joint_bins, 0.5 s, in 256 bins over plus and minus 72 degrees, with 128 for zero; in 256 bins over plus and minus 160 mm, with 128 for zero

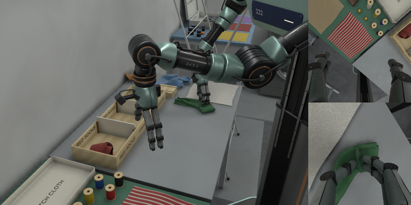R joints -50 47 90 82 -43 -111, 116 -400 34, 4 40 -92, 10 91 40, 12, tips 0 -15 146, 12 14 147, -12 14 147. L joints 45 -17 64 -13 -109 98, 613 96 312, 0 0 -100, 0 -100 0, 126, tips 0 75 145, 12 -74 147, -12 -74 147. Torso joints 940. Base. Camera 850 755 800, -32 -81 -50, -93 38 -1

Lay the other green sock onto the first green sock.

125 130 135 112 132 145 52 128 123 128 128 133 128 128 133 128 128 128 128 128 128 128 255 128 128 128 128 128 128 128 128 128 128 128 128 128
